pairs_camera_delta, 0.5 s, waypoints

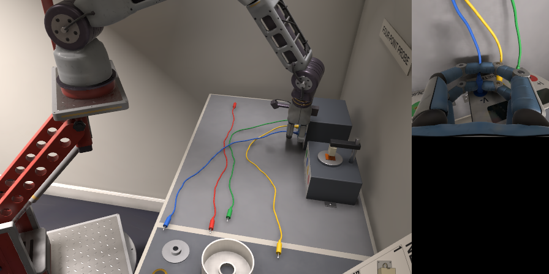R 294 -9 1142, 5 65 76, 24 -75 62, 0, tips 18 -6 130, 18 5 130, -18 9 129, -18 -12 129. Base. Camera 675, 1 -83 -56

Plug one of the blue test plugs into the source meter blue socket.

position x=+1 y=+0 z=-1 rotation rx=+0.0 ry=+0.1 rz=-0.1 grip=+25 thumb thumb_x=+0 thumb_y=-16 thumb_z=+1 index index_x=+0 index_y=+16 index_z=+1 middle middle_x=+0 middle_y=+12 middle_z=+2 ring ring_x=+0 ring_y=-10 ring_z=+2 | base forward=+0 left=+0 turn_left=+0.0
